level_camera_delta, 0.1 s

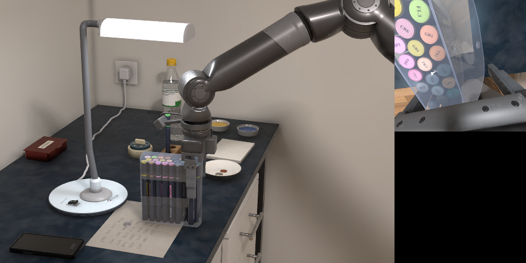R 5 614 1323, 1 100 0, 18 0 98, 110. Camera 710, 0 35 94, 100 -1 0

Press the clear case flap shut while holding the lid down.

R463501498500500500500
